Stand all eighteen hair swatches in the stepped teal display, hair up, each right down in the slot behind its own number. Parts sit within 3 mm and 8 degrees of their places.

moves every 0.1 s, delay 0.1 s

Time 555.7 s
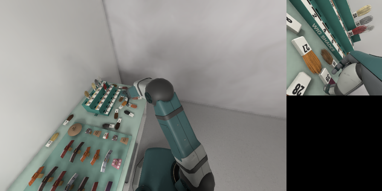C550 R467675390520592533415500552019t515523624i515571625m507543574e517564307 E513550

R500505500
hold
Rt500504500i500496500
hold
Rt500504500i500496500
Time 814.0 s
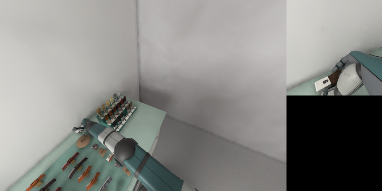C542 R377679351434574485478500598034t516513624i515580625m506544574e486607285 E528542

Ri500495500
Rt499503500i500495500
Rt499504500i500495500
Rt499504500i500495500
Rt499505500i500495500
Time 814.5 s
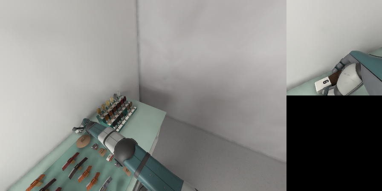C542 R377679351434574485478500598026t516517625i515573625m506544574e486607285 E528542

Rt499505500i500495500
Rt499505500i500495500
Rt499505500i500495500
Rt499505500i500495500
Rt499506500i500495500
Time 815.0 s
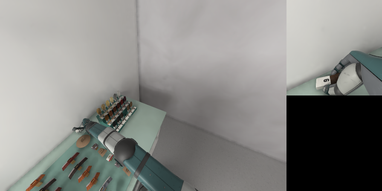C542 R377679351434574485478500598017t516523625i516566626m506544574e486607285 E528542

Rt499506500i500494500
Rt499503500i500496500
Rt499504499i500497499m500500499
R500501500m500500498
R500500500m500500497
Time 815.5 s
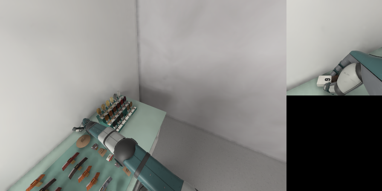C542 R377679351434574486478500598013t516525625i515563626m506544573e486607285 E528542

R500496500
R500491500
R500487500
R500487500
R500491500
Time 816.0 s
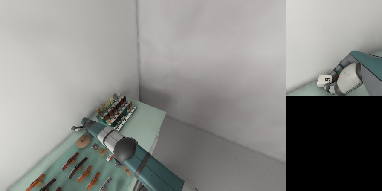C542 R377675351434574485478500598012t516526625i515563626m506544571e487603284 E528542

hold
hold
hold
B495500500
B483500500
B468500501
